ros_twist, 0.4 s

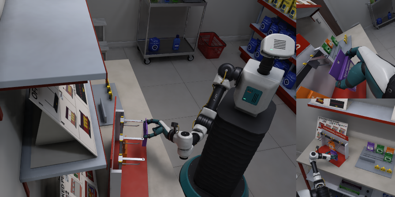R 549 -401 172, 47 -79 -38, -86 -52 1, 82, tips 15 -1 124, 24 96 125, 6 96 125, -10 42 57, -22 41 52. Base. Camera 1439 40 1226, -68 -35 -65, -52 85 10

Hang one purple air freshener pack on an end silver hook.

twist: {linear: {x: 0.035, y: -0.052, z: -0.001}, angular: {x: 0.02, y: 0.01, z: -0.02}}
gripper: {position: 0.067}
thumb: {thumb_x: 0.000, thumb_y: 0.000, thumb_z: 0.000}
index: {index_x: 0.000, index_y: 0.000, index_z: 0.000}
middle: {middle_x: 0.000, middle_y: 0.000, middle_z: 0.000}
ring: {ring_x: 0.000, ring_y: 0.000, ring_z: 0.000}
little: {little_x: 0.000, little_y: 0.000, little_z: 0.000}
cmd_vel: {linear: {x: 0.000, y: 0.000}, angular: {z: 0.000}}
